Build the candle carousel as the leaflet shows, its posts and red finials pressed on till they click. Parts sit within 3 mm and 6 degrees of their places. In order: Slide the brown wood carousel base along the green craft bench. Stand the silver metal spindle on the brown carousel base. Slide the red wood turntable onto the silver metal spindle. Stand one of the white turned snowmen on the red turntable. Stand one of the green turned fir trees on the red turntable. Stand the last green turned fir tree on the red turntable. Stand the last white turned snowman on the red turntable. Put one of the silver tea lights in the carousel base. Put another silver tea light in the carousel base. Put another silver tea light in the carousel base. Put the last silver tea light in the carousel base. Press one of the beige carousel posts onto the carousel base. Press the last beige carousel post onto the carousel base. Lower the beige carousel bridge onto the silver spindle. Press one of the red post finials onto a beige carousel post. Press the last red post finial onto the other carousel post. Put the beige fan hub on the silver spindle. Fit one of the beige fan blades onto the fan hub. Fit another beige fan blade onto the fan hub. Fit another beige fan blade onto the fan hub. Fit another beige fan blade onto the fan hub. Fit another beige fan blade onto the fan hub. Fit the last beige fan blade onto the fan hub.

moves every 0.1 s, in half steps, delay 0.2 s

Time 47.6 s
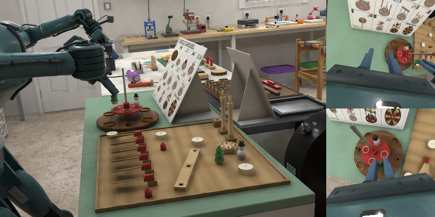C517 R452579568548582531552501415017e450535483 L450558628557580483500480402038e348533656

R533532564502516501500
R532538541503510499500
R523530520501504498500
R512518507
hold
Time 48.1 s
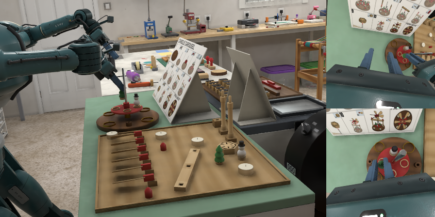C517 R459584586552582523539502408017e444538499 L450558629557580483500480402038e348533656

hold
hold
R501504498
R501508498499498502500
R500512500
R500512500
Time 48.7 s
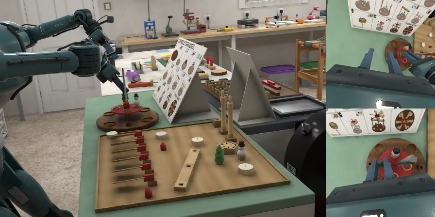C517 R459586586552582524539502408017e444539499 L450558629557580483500480402038e348533656

R500512500
R500512500
R500508500
R500504500
hold
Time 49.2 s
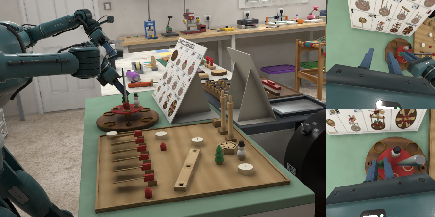C517 R459589586551582524540502408017e444541499 L450558629557580483500480402038e348533656

hold
R501502498500500500515
R501502498500500500513
hold
hold
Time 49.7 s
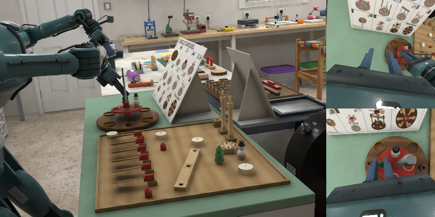C517 R459590586551582524540502408025e444541498 L450558629557580483500480402038e348533656

hold
hold
R489482496
R476460489500500500510
R467440477500502500500
R463430463
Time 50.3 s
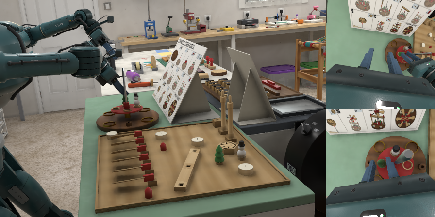C517 R457586585551582524540502408031e444539498 L450558629557580483500480402038e348533656

R474430444499504502500
R494438425498504503500
R519460412498506503500
R541482406498506503500
R554500409498506503500
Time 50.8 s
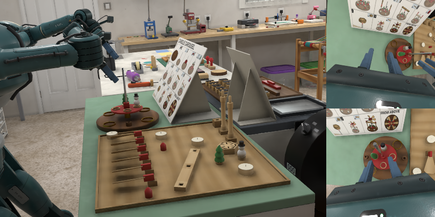C517 R453569569551583522537502407040e449531485 L450558629557580483500480402038e348533656

R559512411498506503500
R562518413499506502500e504506406
R564520414499506502500
R564520414498508503500
R562518413498508503500
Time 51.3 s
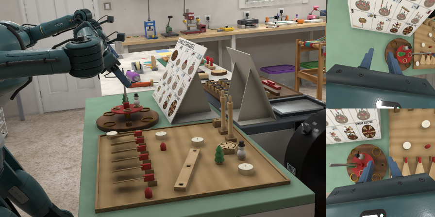C517 R469572545550585519532502405040e451533460 L450558629557580483500480402038e348533656

R564516414498506503500
R562518413499506502500
R561518415499508502500
R563518416499508502500
R563518416498508503500
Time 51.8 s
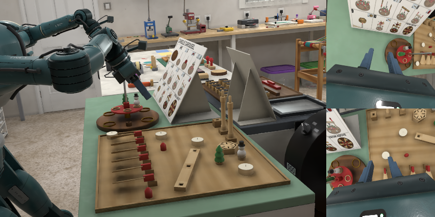C517 R486577522549586515525502403040e447536439 L450558628557580483500480402038e348533656

R562520413498506503500
R562518413499506502500
R563518416499506502500e479500460
R563518416497506501500
R563516416497506501500
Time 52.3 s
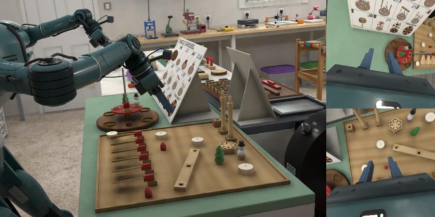C517 R503582499547588511519502402040e441538427 L450558628557580483500480402038e348533656

R561518415499506502500
R560520417500506500500
R562526422500506500500
R560530435
R546532459
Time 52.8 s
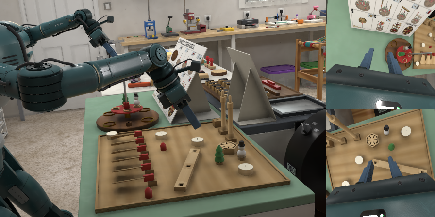C517 R520588476546588507514501401040e438540423 L450558628557580483500480402038e348533656

R529528482
R513516493
hold
hold
R499500502
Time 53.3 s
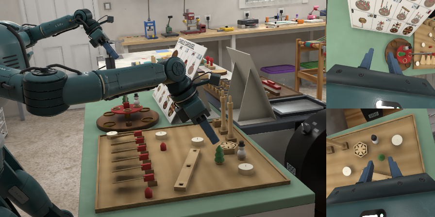C517 R527593470546588507514501401040e439542425 L450558629557580483500480402038e348533656

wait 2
R508514502
R514528503
R516534504
R515530502498502499500
R512526502
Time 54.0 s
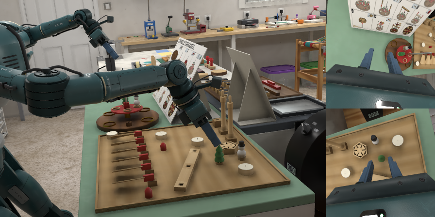C517 R529597471546588507514501401040e440544427 L450558629557580483500480402038e348533656

R511520501500500500500
R506514501
hold
hold
R501498498500500500468
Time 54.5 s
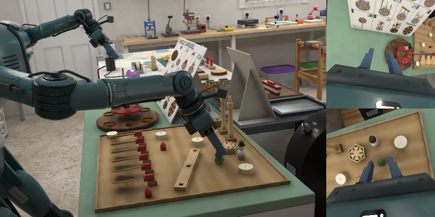C517 R532603471546588507513500401040e441547430 L450558629557580483500480402038e348533656

hold
R500500500
hold
hold
hold
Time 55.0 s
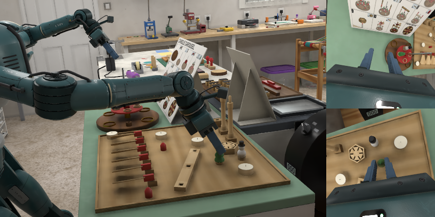C517 R532603471546588507513500401018e441546430 L450558629557580483500480402038e348533656

hold
hold
R498478503
R491458511
R474450538
R455454564
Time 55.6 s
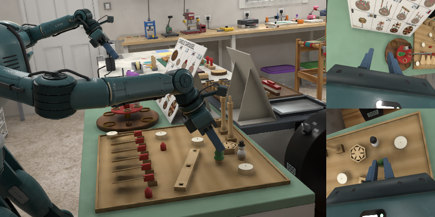C517 R531598472546588507513500401017e441545429 L450558629557580483500480402038e348533656

R442464582e506480506
R437474588e508484511
R434480589499500502500e512490520
R436480590e516490529
R436482590
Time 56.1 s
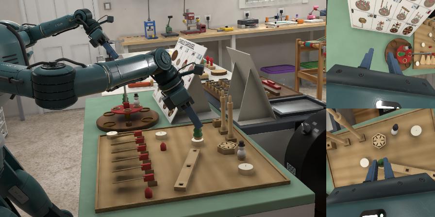C517 R516589493547588506513500401017e443540431 L450558629557580483500480402038e348533656

R436482590
R437480588
R436480590
R434482589501500503500
R436480590
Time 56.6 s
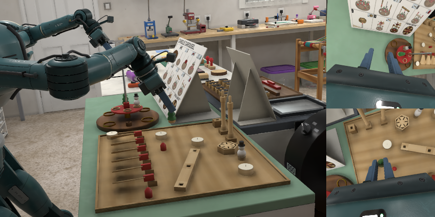C517 R499584517546588506513500401017e448538443 L450558629557580483500480402038e348533656

R437480588
R437480588
R434482589
R434484589499500502500e503480584
R436488590e497482590
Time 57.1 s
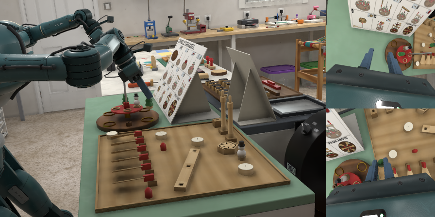C517 R481579541545589506513500401017e451536463 L450558629557580483500480402038e348533656

R437496588e491494589
R441518581
R449538570
R468546544
R487540520
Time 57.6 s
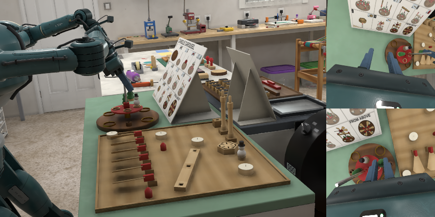C517 R465581564545589505513499401017e449536486 L450558629557580483500480402038e348533656

R497524505
hold
hold
hold
R498502499497500501500
R498506499
